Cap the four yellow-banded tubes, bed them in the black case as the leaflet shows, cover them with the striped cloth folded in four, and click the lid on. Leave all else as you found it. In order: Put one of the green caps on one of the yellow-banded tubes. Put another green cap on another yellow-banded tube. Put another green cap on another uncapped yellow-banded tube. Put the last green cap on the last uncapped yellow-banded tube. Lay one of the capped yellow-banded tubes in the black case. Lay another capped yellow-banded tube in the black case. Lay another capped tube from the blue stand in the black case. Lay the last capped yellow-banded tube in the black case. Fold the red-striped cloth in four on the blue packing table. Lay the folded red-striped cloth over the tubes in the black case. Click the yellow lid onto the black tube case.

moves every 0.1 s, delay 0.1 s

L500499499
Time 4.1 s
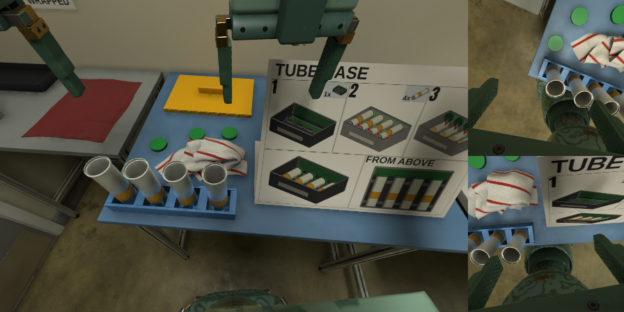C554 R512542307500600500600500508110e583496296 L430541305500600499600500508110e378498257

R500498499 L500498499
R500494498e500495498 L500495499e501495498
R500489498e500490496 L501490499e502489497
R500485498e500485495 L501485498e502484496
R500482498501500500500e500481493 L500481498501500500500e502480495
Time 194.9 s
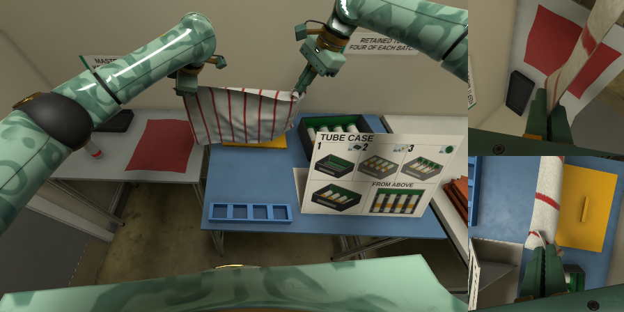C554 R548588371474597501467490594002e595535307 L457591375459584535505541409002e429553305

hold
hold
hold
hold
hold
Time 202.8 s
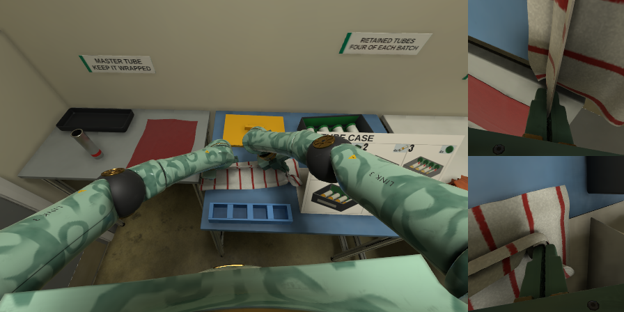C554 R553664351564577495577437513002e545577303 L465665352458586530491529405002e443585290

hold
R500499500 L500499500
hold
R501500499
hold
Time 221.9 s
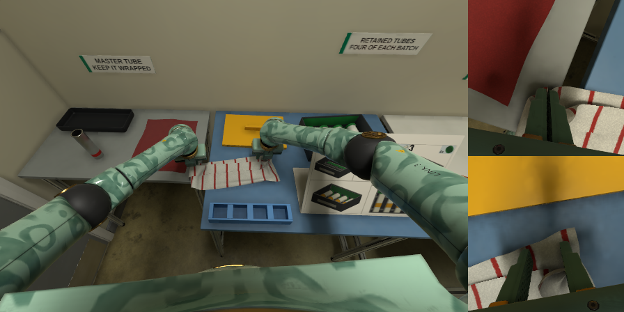C554 R531668368500598522600500501034e565576305 L459663358498597526600500508002e425590284

hold
hold
R500501499
R500502499
R500503499
hold
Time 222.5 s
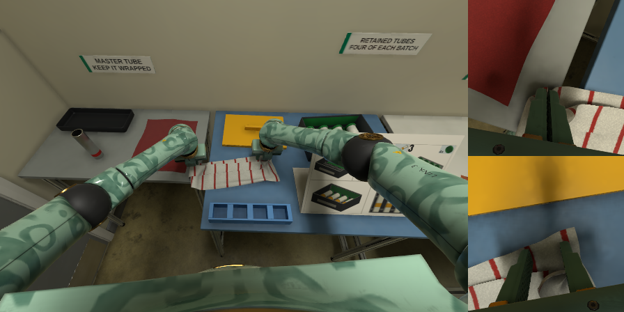C554 R531669368500597522600500501034e565577305 L459663358498597526600500508002e425590285

R500504499
hold
hold
hold
R500504499500500501490
R500504499500500501490
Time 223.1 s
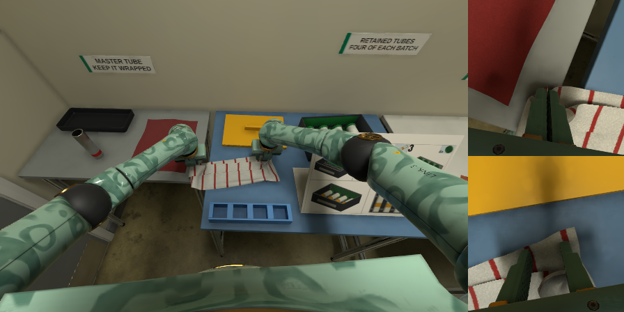C554 R531669368500597522600499501034e564577305 L459663358498597526600500508002e425590285

R500504499500500501490
R500504499500500501490
R500504499500500501490
R500503499499500501493
R499503499499500501493
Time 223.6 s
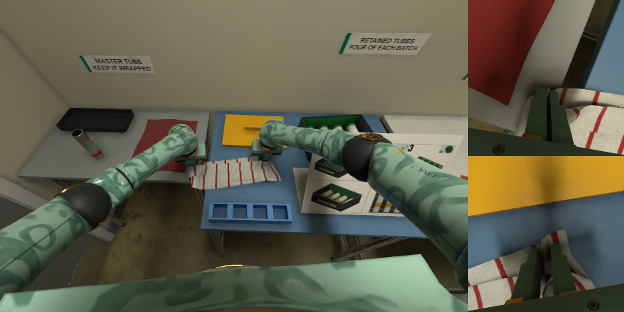C554 R531669368500597523600500501005e564577305 L459663358498597526600500508002e425589285

hold
hold
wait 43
R500501499500500500500
R500502499
R500502499500500500495
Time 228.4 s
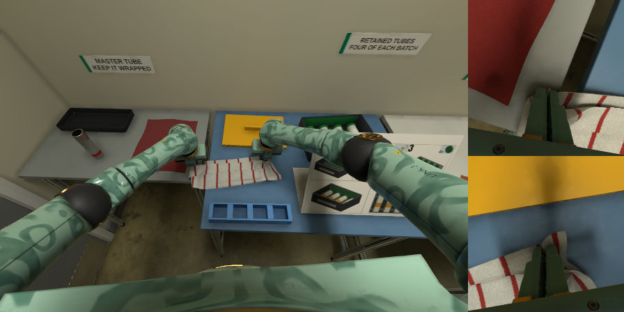C554 R531669368500598522600500502003e564577305 L459663358498597526600500508002e425589285

R500501499
hold
hold
hold
R504492503503502499500 L503495508503501500500
R507483506507504498500 L506490517505502500500
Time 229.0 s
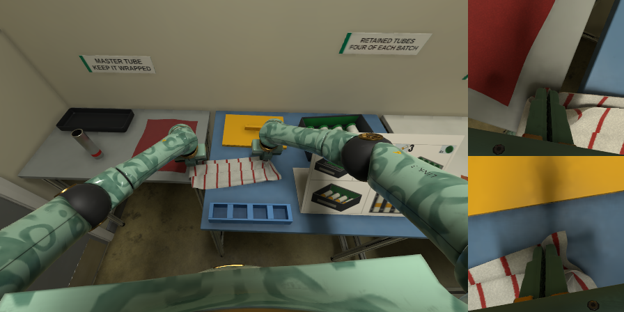C554 R531669368500598522600500502002e564577305 L459663358498597526600500508002e425589284

R510475508509504497500 L509485522507503500500
R510471508509504496500 L510482522508503500500
R510468507509504496500 L509476520508503501500
R509466507509503496500 L508471517508503501500
R509465505508503496500 L507467514508503500500
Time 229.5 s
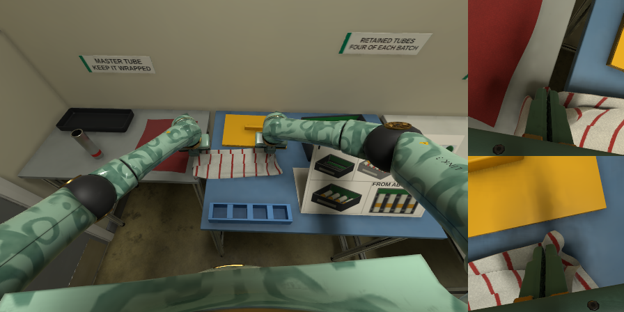C554 R535658371506593535600495495002e575570306 L463656368499593536600500504002e428586288

R509464504507503496500e515481504 L507464512508502500500
R508462504507502496500 L507463509507502500500
R507462503506501496500 L506463508507502500500
R506462502506501497500 L504463506506502500500
R505463502506501497500 L504462505506501500500e491491505
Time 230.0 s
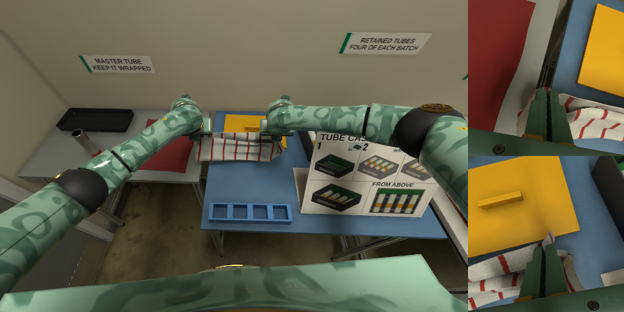C554 R539637374514586549599489490002e584561308 L467636375501587549600500499002e424583289

R504462501505501498500 L502462504505501500500
R502462501504501498500 L501463503504501500500
R502463500504501499500e508481501 L501463502504501500500
R501464500504500499500 L500463502504500500500
R501463500503500499500 L500463501504500500500
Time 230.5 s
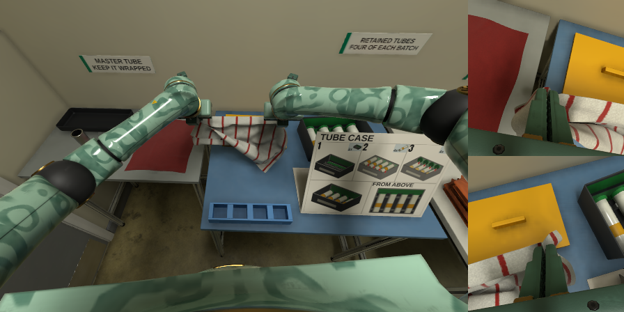C554 R541617375518581556598487487002e590552308 L468617377502582557600500497002e420579292

R500463500503500499500 L500464501504501500500
R500463499504500499500 L500464501504501500500
R501464499504500499500 L499464501503500500500
R501468500503501500500 L500468500503500500500
R501474500502501500500 L500475501
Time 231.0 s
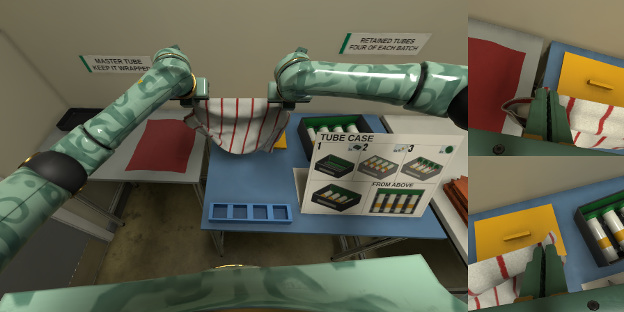C554 R541598375518577562598487487002e594544307 L468598378503578562600499496002e418574294

R500485500 L500486500
L500494500501500500500
hold
hold
hold
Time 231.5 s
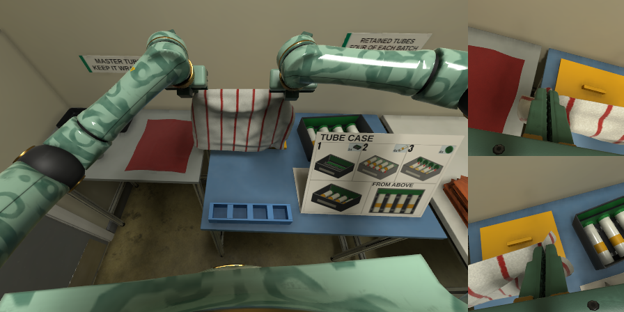C554 R541591375519575563598487486002e594541307 L469591378503577564600499496002e418572295

hold
hold
hold
hold
hold
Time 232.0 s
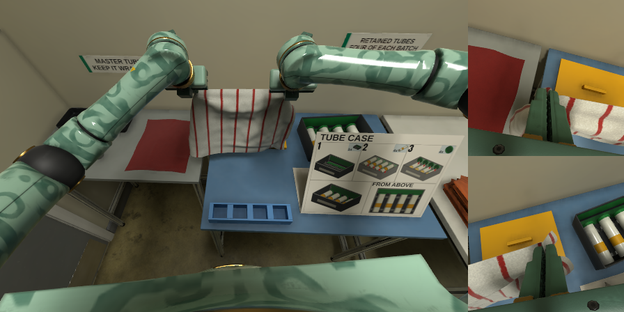C554 R541591375519575563598487486002e594541307 L469591378503577564600499496002e418572295

hold
hold
hold
hold
hold
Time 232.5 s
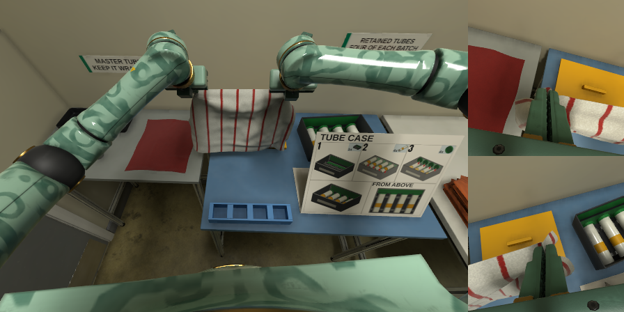C554 R541591375519575563598487486002e594541307 L469591378503577564600499496002e418572295

hold
hold
hold
hold
hold
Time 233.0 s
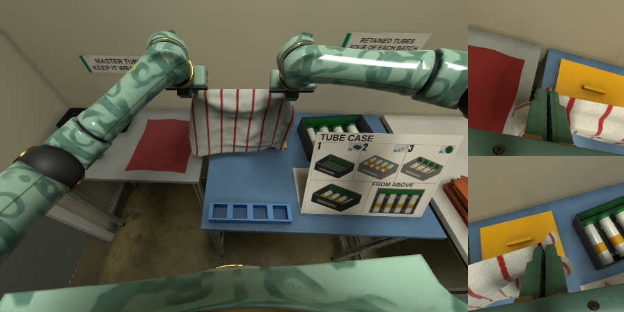C554 R541591375519575563598487486002e594541307 L469591378503577564600499496002e418572295

hold
hold
hold
hold
hold
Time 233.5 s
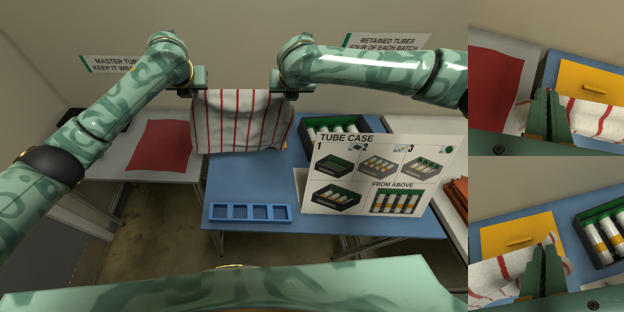C554 R541591375519575563598487486002e594541307 L469591378503577564600499496002e418572295

hold
hold
hold
hold
hold
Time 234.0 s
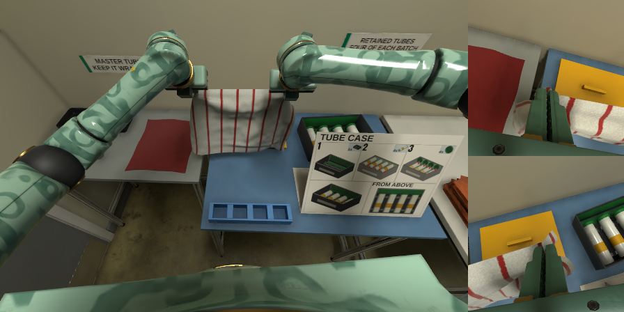C554 R541591375519575563598487486002e594541307 L469591378503577564600499496002e418572295

hold
hold
R500501502502500499500 L499501503502496502500
R500502506504500498500 L499503506504492503500
R500503508505500498500e496501502 L500503508505490504500
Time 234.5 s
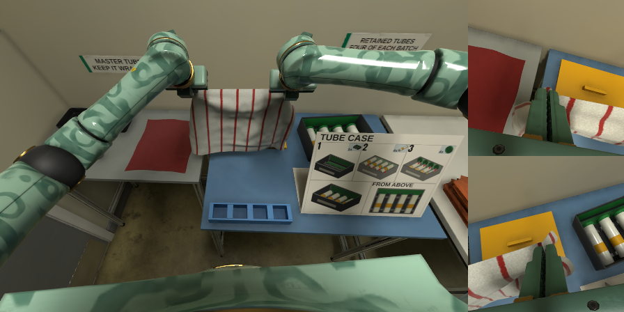C554 R541591375519575563598487486002e594541308 L468591378502576564600500497002e419572295

R499503509505500499500 L500503509505489505500
R499503510505500498500 L499503510506488505500
R499503509505500498500 L499504510506488505500
R499503510506500498500 L499504509506488504500
R499503509506500498500 L500503508506489504500e517497504
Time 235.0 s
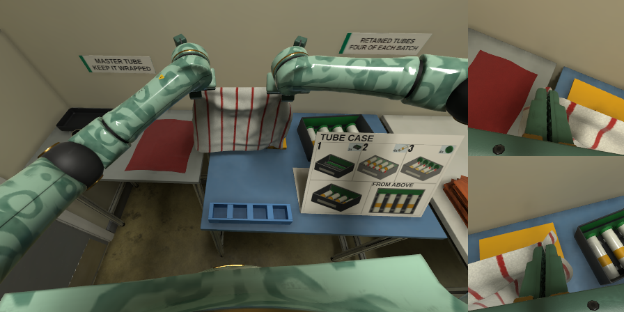C554 R541593380521569569598485485002e591543309 L468593383484569570598507516002e427573297

R499504509506500498500 L500503508507489505500e518496504
R499503509505500499500 L499503508506488505500
R500502508505500499500 L500503507505489504500
R500502506504500499500 L500502506505492503500
R499501503 L500501503503495502500
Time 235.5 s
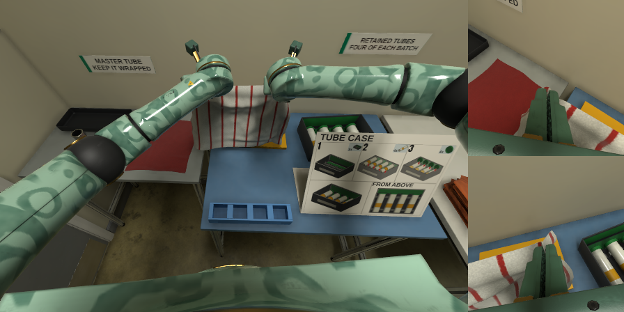C554 R541595386523561576597484483002e589546309 L468595388462559571591512539002e438571299

hold
hold
hold
hold
hold
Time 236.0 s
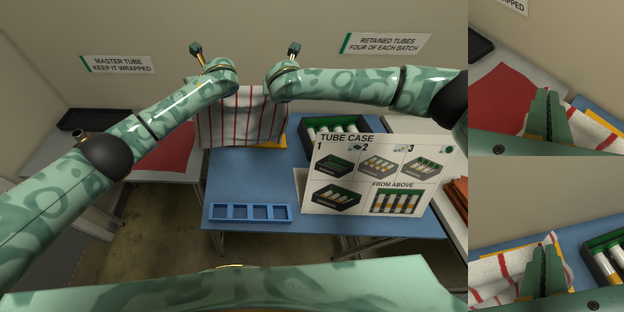C554 R540595387523559577597484483002e588546310 L468595389458556571589512544002e441570299

hold
hold
hold
hold
hold
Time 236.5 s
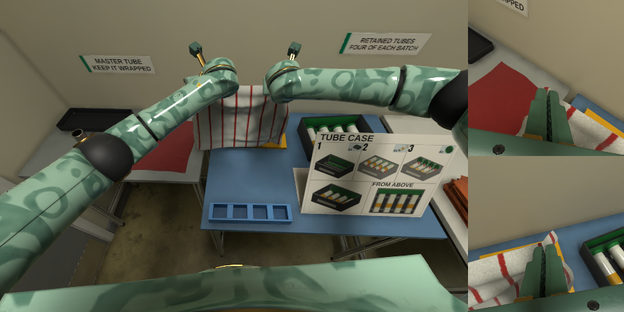C554 R540595387523559577597484483002e588546310 L468595389458556571589512544002e440570299

hold
hold
hold
hold
hold
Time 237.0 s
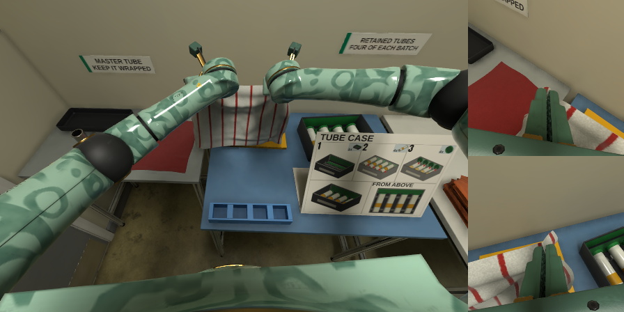C554 R540595387523559577597484483002e588546310 L468595389458556571589512544002e440570299

hold
hold
hold
hold
hold
